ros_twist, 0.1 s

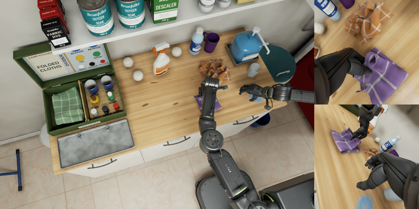R 576 -85 984, 7 5 -100, 83 56 8, 52, tips 13 7 105, 17 72 105, 3 72 105, -11 73 102, -23 74 92. L 651 103 936, -45 -2 -89, -88 17 44, 0, tips 13 -33 106, 19 -42 105, 7 -43 107, -10 -38 102, -23 -40 92. Base. Camera 270 540 2077, 35 -12 -93, -30 -95 1

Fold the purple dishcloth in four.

right_twist: {linear: {x: 0.000, y: 0.000, z: 0.000}, angular: {x: 0.00, y: 0.00, z: 0.00}}
right_gripper: {position: 0.053}
right_thumb: {thumb_x: 0.000, thumb_y: 0.000, thumb_z: 0.000}
right_index: {index_x: 0.000, index_y: 0.000, index_z: 0.000}
right_middle: {middle_x: 0.000, middle_y: 0.000, middle_z: 0.000}
right_ring: {ring_x: 0.000, ring_y: 0.000, ring_z: 0.000}
right_little: {little_x: 0.000, little_y: 0.000, little_z: 0.000}
left_twist: {linear: {x: 0.011, y: 0.000, z: 0.011}, angular: {x: 0.00, y: 0.00, z: 0.00}}
left_gripper: {position: 0.001}
left_thumb: {thumb_x: -0.010, thumb_y: 0.200, thumb_z: 0.060}
left_index: {index_x: 0.010, index_y: -0.180, index_z: 0.050}
left_middle: {middle_x: 0.000, middle_y: -0.120, middle_z: 0.030}
left_ring: {ring_x: 0.000, ring_y: -0.090, ring_z: 0.000}
left_little: {little_x: -0.010, little_y: -0.090, little_z: 0.000}
cmd_vel: {linear: {x: 0.000, y: 0.000}, angular: {z: 0.00}}
